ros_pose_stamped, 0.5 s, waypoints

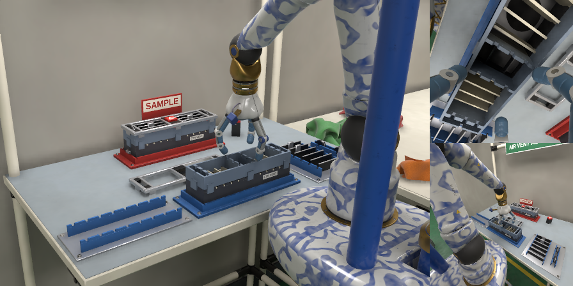R 367 65 113, 5 -8 -100, 100 3 5, 84, tips 0 -53 147, 42 24 147, -42 25 147. Base. Camera -478 807 563, 74 -57 -37, -60 -80 2
pose: {position: {x: 0.3674, y: 0.0647, z: 0.1125}, orientation: {x: 0.696, y: 0.716, z: -0.010, w: 0.048}}
gripper: {position: 0.0840}
thumb: {thumb_x: 0.0000, thumb_y: -0.0526, thumb_z: 0.1467}
index: {index_x: 0.0418, index_y: 0.0242, index_z: 0.1466}
middle: {middle_x: -0.0424, middle_y: 0.0245, middle_z: 0.1467}
base: {forward: 0.0000, left: 0.0000, turn_left: 0.000}

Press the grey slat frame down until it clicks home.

pose: {position: {x: 0.3672, y: 0.0650, z: 0.1014}, orientation: {x: 0.696, y: 0.716, z: -0.010, w: 0.048}}
gripper: {position: 0.0743}
thumb: {thumb_x: 0.0000, thumb_y: -0.0470, thumb_z: 0.1467}
index: {index_x: 0.0386, index_y: 0.0226, index_z: 0.1466}
middle: {middle_x: -0.0391, middle_y: 0.0232, middle_z: 0.1467}
base: {forward: 0.0001, left: 0.0001, turn_left: 0.000}
